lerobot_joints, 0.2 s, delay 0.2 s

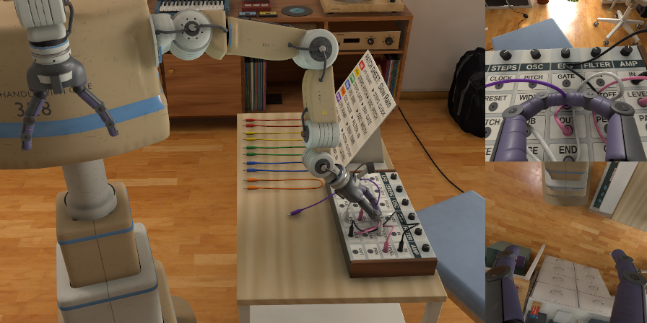R joints 142 -12 -95 79 -83 52 92, 284 9 1239, 0 0 -100, 0 100 0, 126, tips 0 -74 146, 0 74 147. L joints 36 82 -103 91 -11 -53 -106, 192 717 821, 18 70 -69, 97 -25 1, 0, tips 0 7 127, 0 -6 128. Torso joints 581. Base. Camera 1145 78 1732, -79 23 -57, 28 96 -2
{"right_j1.pos": 141.8, "right_j2.pos": -12.4, "right_j3.pos": -95.2, "right_j4.pos": 78.8, "right_j5.pos": -83.3, "right_j6.pos": 52.4, "right_j7.pos": 92.0, "right_grip.pos": 100, "right_thumb_x.pos": 0.0, "right_thumb_y.pos": -74.4, "right_thumb_z.pos": 146.1, "right_index_x.pos": 0.0, "right_index_y.pos": 73.6, "right_index_z.pos": 146.7, "left_j1.pos": 36.3, "left_j2.pos": 82.2, "left_j3.pos": -103.1, "left_j4.pos": 91.1, "left_j5.pos": -11.3, "left_j6.pos": -53.0, "left_j7.pos": -105.5, "left_grip.pos": 0, "left_thumb_x.pos": 0.0, "left_thumb_y.pos": 6.6, "left_thumb_z.pos": 127.1, "left_index_x.pos": 0.0, "left_index_y.pos": -6.4, "left_index_z.pos": 127.9, "t1.pos": 580.8, "forward.pos": 0.0, "left.pos": 0.0, "turn_left.pos": 0.0}

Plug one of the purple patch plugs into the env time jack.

{"right_j1.pos": 142.0, "right_j2.pos": -12.8, "right_j3.pos": -95.5, "right_j4.pos": 78.3, "right_j5.pos": -83.4, "right_j6.pos": 52.7, "right_j7.pos": 91.6, "right_grip.pos": 100, "right_thumb_x.pos": 0.0, "right_thumb_y.pos": -74.4, "right_thumb_z.pos": 146.1, "right_index_x.pos": 0.0, "right_index_y.pos": 73.6, "right_index_z.pos": 146.7, "left_j1.pos": 35.3, "left_j2.pos": 79.9, "left_j3.pos": -103.8, "left_j4.pos": 88.8, "left_j5.pos": -10.3, "left_j6.pos": -52.3, "left_j7.pos": -105.4, "left_grip.pos": 0, "left_thumb_x.pos": 0.0, "left_thumb_y.pos": -11.5, "left_thumb_z.pos": 115.2, "left_index_x.pos": 0.0, "left_index_y.pos": 20.7, "left_index_z.pos": 106.7, "t1.pos": 580.0, "forward.pos": 0.1, "left.pos": -0.1, "turn_left.pos": 0.0}
